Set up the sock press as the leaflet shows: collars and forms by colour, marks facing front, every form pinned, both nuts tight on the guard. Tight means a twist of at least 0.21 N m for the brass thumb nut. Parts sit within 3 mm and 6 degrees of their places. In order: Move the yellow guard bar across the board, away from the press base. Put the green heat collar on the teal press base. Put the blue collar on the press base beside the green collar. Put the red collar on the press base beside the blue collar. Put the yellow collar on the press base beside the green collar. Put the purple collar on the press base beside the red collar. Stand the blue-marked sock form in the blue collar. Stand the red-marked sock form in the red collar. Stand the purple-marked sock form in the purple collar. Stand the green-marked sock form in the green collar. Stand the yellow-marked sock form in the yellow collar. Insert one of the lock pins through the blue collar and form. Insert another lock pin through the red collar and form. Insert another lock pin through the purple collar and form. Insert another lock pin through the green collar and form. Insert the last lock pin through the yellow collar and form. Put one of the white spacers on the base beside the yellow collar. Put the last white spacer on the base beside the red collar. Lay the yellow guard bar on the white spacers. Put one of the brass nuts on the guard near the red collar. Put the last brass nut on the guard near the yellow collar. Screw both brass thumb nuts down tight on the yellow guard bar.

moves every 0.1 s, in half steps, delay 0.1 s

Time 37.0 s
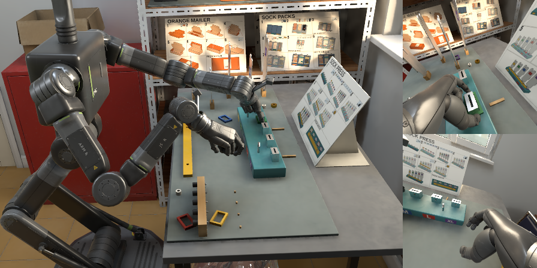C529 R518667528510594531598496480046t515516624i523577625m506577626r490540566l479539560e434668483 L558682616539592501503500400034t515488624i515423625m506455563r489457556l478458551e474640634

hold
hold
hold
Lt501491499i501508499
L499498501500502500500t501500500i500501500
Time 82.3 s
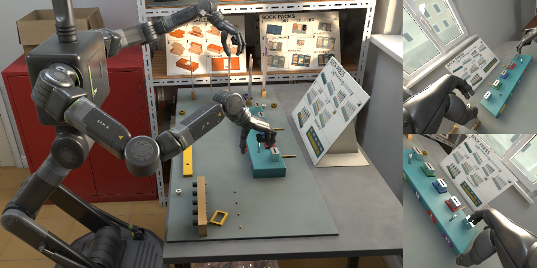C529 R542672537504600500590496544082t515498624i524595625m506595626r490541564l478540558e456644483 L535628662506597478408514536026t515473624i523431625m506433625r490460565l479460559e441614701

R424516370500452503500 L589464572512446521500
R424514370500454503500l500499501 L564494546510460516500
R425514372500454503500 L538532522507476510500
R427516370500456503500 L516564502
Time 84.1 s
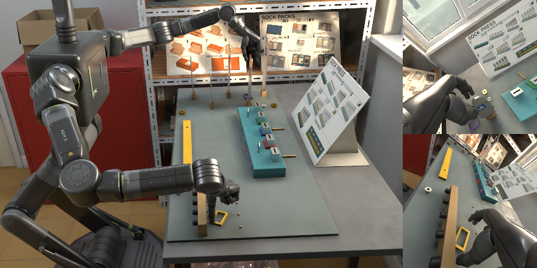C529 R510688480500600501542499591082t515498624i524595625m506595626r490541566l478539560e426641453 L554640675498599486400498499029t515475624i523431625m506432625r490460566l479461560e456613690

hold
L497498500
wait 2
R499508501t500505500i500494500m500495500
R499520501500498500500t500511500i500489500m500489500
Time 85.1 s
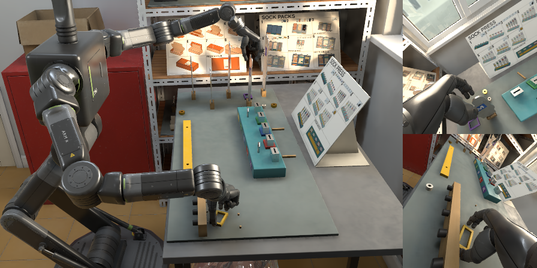C529 R510693481500600501541499591054t515511625i524580625m506581626r490541566l478539560e426643454 L554640675498599486400498499029t515475624i523431625m506432625r490460566l479461560e456613690

R499508499t500499500i500499500m500499500
Rt500506500i499495500m500496499r500500499l500501499
Rt501514498i499492499m500492498r500500497l501500497
Rt501519497i499490498m500491497
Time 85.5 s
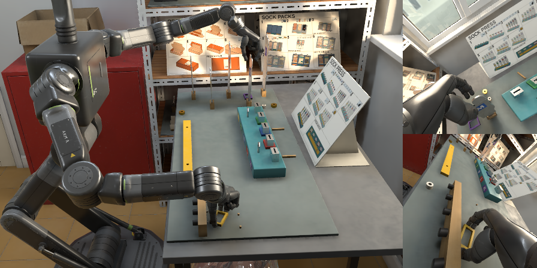C529 R510694481501600501541499591052t515512625i524579626m506579626r490541565l478539559e426644454 L554640675498599486400498499029t515475624i523431625m506432625r490460566l479461560e456613690

Ri499491499m500492498r500500497l501501497
Rt501520497i499489499m500490498r500500497l501501497
hold
Rr500500497l500500498
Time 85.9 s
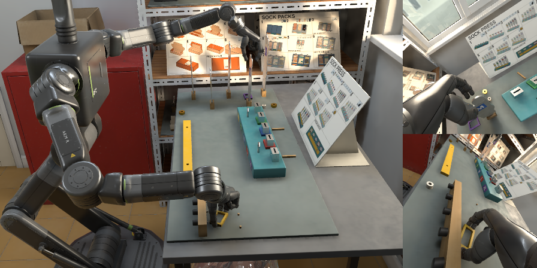C529 R510694480500600501541499591050t515513624i524578625m506578625r490541561l479540555e426644454 L554640675498599486400498499029t515475624i523431625m506432625r490460566l479461560e456613690

hold
Rr500501497l500500498
hold
L497500500t500494500i500505500m500505500
Rm499491498r499501498l500501499 L497506500
L497510500501500501500i500505500m500506500
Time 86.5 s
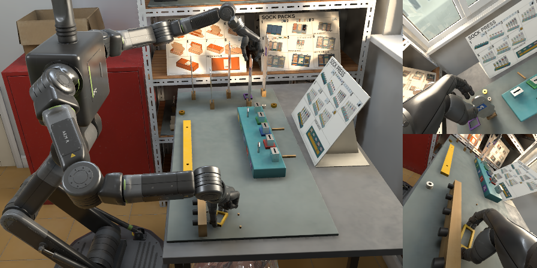C529 R510694480500600501541499591050t515512624i524578626m507578625r490541557l479540552e426644454 L554640675498599486400498499024t515472625i524433625m506434626r490460566l479461560e456613690

L499512499t500495500i500505500m500506500
Rr500501499l500501499 L499512499t500496500i500505500m500506500
L499510499t500496500i500505500m500506500
L499506499t500495500i500505500m500506500
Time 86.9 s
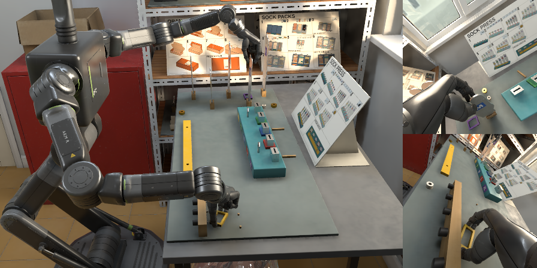C529 R510694480500600501541499591050t515512624i524578626m506578625r490542556l478541551e426644454 L554643675497599487400497499011t515467625i524440625m506441626r490460566l479461560e456614690

Lt500495500i500505500m500506500
Lt500495500i500506500m500506500
Lt500499500i500506500m500501500
Lt500496498i500501499m500503498
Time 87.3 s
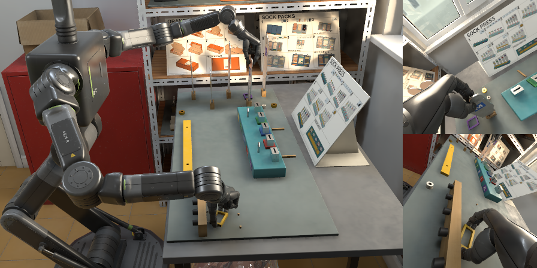C529 R510694480500600501541499591050t515512624i524578626m506578625r490543556l478542551e426644454 L554644675497599487400497499001t515463625i524446626m506447627r490460566l479461560e456615690

Lt501490496i499502498m500505497r500500498l500500498
Lt502484494i499504497m500508496r500500497l501500497
Lt502483494i498506497m499508496r500500497
Lr500500497l501499497
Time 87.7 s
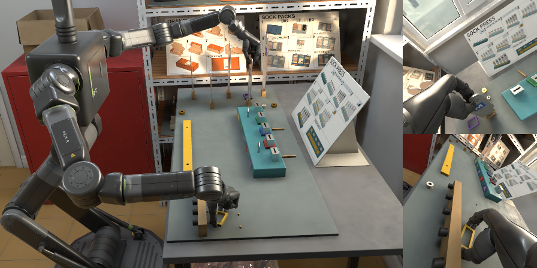C529 R510694480500600501541499591050t515512624i524578626m506578625r490543556l478542551e426644454 L554644675497599487400497499000t515461624i524446625m507447626r490460564l479461558e456615690

Lt501485495r500500497
Li499506498r500500497l500500498
Lm500509495r500500497l500500498
hold
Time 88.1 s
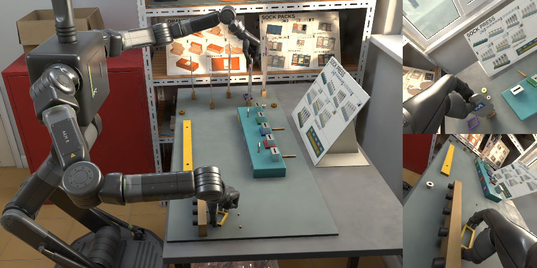C529 R510694480500600501541499591050t515512624i524578626m506578625r490543556l478542551e426644454 L554644675497599487400497499000t515461624i523446625m506447626r490460561l479460555e456615690

Lr500499498l501502500
Lm499507496l501501500
Ll501501500
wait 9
L497494497
Rt500520497i500490498
hold
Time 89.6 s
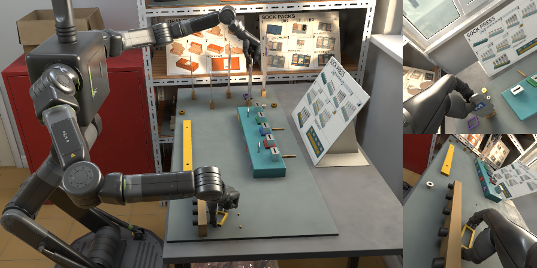C529 R510694480500600501541499591050t515512624i524578626m506578625r490543556l478542551e426644454 L554644675497599487400497499000t515461624i523446625m507447625r490460558l479461554e456615690

L497496500
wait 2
R497474500 L499472499
R497442500 L499450499
R499398499e502460482 L499434499
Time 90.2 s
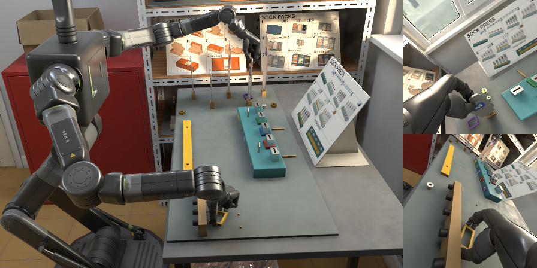C529 R510692481500600501541499591050t514513624i524578625m506578625r490543556l478542551e426644454 L554641675497599487400497499000t515461624i523446625m507447625r490460558l479461554e456614690

R496374499e506452480 L496438499
R497358500e512448483 L493456496
R497358500 L493476490
R497356500 L490486479500504500500
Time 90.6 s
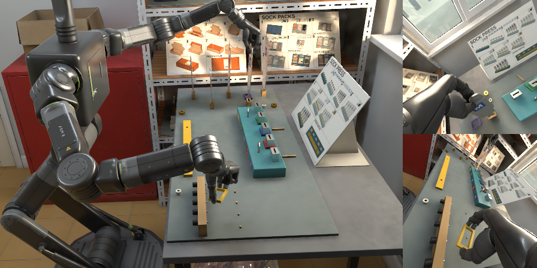C529 R510669480501600501541499591050t514513624i524578625m506578625r490543556l478542551e427636451 L553632675497599487400497499000t515461624i523446625m507447625r490460558l479461554e457610689

R499356499 L484482466500508500500
R497360500 L475474449500512500500e494492506
R497370500 L468470436500514500500e494492506
R496390501 L462462420500516500500e497490503
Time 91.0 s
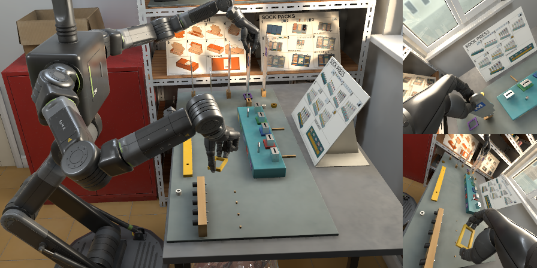C529 R510643480501600501541499591050t514513624i524578625m506578625r490543556l478542551e432627450 L551629668497599487400497504000t515461624i523446625m507447625r490460558l479461554e457609690

R497420500t502520498i499490499 L457460410500518500500e501492499
R499456501500498500500 L458456405500520500500
L458456402499522501500
L456456400499522501500
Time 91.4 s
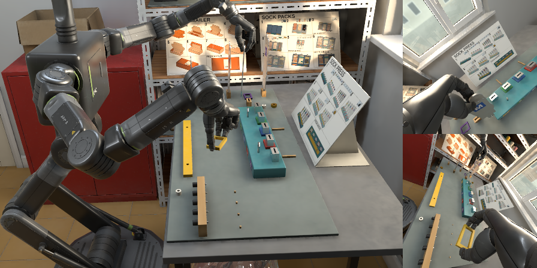C529 R509629481501600501540499591050t514512625i524578625m506578625r490543556l478542551e437620452 L543622651496599488401497516000t515461624i523446625m507447625r490460558l479461554e457608690

L455456399499520501500
L453456400500520500500
L455454402500520500500
Rt503521497 L456456403500522500500e526476469
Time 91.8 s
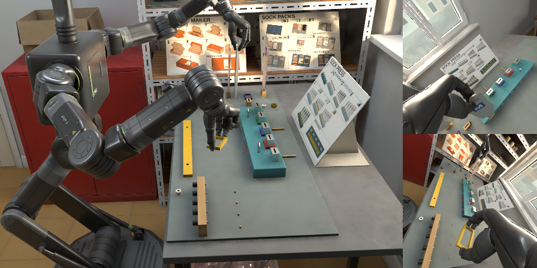C529 R510629480501600501540499592050t515512625i524578625m506578625r490543556l478542551e437620452 L535614632494599488404497529000t515461624i523446625m507447625r490460558l479461554e460606686

R497498500 L456456403499522501500
L455456402499522501500
L453454400499520501500
L453454400500520500500
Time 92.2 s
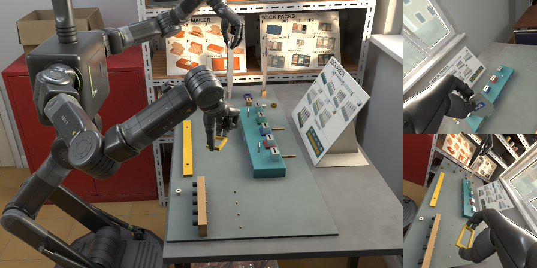C529 R510629480501600501540499592050t516512625i524578625m506578625r490543556l478542551e437620452 L527606613491599489409497542000t515461624i523446625m507447625r490460558l479461554e465601680

L455454402500520500500
L456456403500522500500
L456456403500522500500
L455456405500520500500e525466437
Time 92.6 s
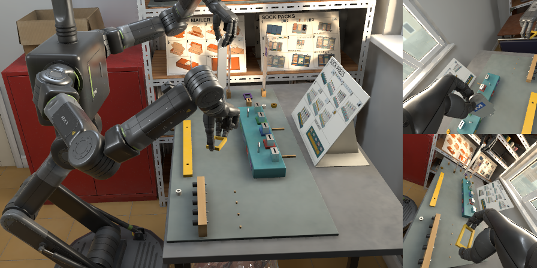C529 R510630480501600501540499592050t516512625i524578625m506578625r490543556l478542551e437620452 L518598595490599491416497554000t515461624i523446625m507447625r490460558l479461554e471596669

L455456405497520500500e519460437
L456458406497520500500
L457460410497520500500
L462462420500518500500
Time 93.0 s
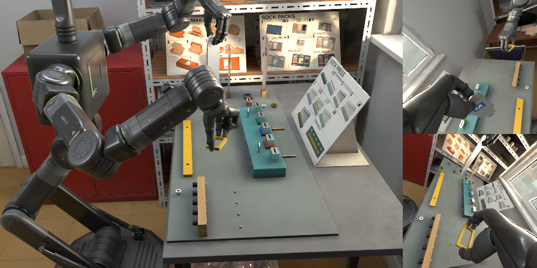C529 R509630480501600501540499592050t516512625i524578625m506578625r490543556l478542551e437620452 L510590576489599492424497565000t515461624i523446625m507447625r490460558l479461554e475589657

L466466430500516500500
L472474446500512500500
Rt501521497m500492499 L478480460499508499500
L485484476499504499500
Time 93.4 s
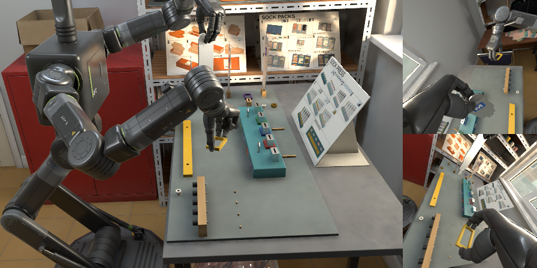C529 R510630480501600501540499592050t516512625i524578625m506578625r490543556l478542551e437620452 L504585563488599493431497572000t515461624i523446625m507447625r490460558l479461554e477584646

L490490487
L496494496500502500500
hold
hold
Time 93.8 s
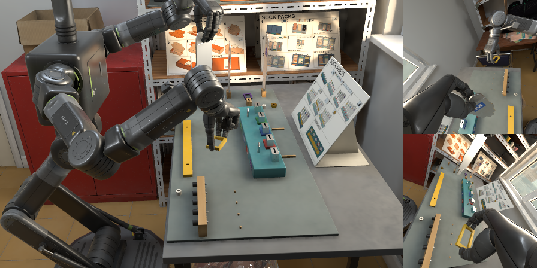C529 R509630480501600501540499592050t515513625i524578625m506578626r490543556l478542551e437620452 L503584560488599493432497573000t515461624i523446625m507447625r490460558l479461554e477583642

hold
hold
hold
R497496503 L496498507
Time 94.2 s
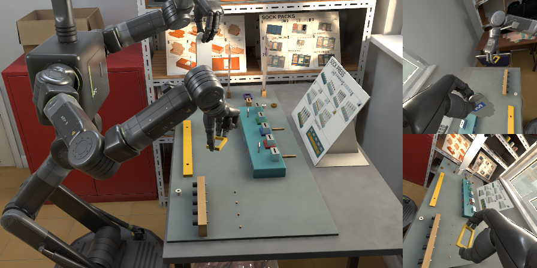C529 R510630480501600501540499592050t515513625i524578625m506578626r490543556l478542551e437620452 L503584560488599493432497573000t515461624i523446625m507447625r490460558l479461554e477583642

hold
hold
hold
hold
